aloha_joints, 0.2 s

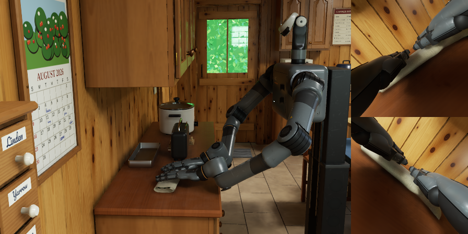R joints 42 19 -85 77 -22 -62 108, 582 68 882, 40 7 -91, 92 1 40, 28, tips 58 103 74, 33 142 96, 6 153 101, -22 144 97. L joints 26 56 -66 86 -46 -19 118, 600 182 885, 38 -17 -91, -88 24 -41, 28, tips 58 -103 74, 33 -143 96, 6 -153 101, -22 -144 97. Torso joints 786. Base. Camera 607 1682 1519, 0 -98 -20, -100 0 -2
[0.454, 0.980, -1.156, 1.496, -0.798, -0.325, 2.060, 0.30, 0.058, -0.103, 0.074, 0.033, -0.143, 0.096, 0.006, -0.153, 0.101, -0.022, -0.144, 0.097, 0.734, 0.332, -1.482, 1.335, -0.376, -1.088, 1.885, 0.29, 0.058, 0.103, 0.074, 0.033, 0.142, 0.096, 0.006, 0.153, 0.101, -0.022, 0.144, 0.097, 0.786, 0.000, 0.000, 0.000]

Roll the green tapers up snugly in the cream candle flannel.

[0.473, 1.006, -1.179, 1.530, -0.756, -0.341, 2.041, 0.30, 0.058, -0.103, 0.074, 0.033, -0.143, 0.096, 0.006, -0.153, 0.101, -0.022, -0.144, 0.097, 0.742, 0.344, -1.475, 1.368, -0.356, -1.105, 1.864, 0.30, 0.058, 0.104, 0.074, 0.034, 0.143, 0.096, 0.006, 0.153, 0.101, -0.022, 0.144, 0.097, 0.785, 0.000, 0.000, 0.000]
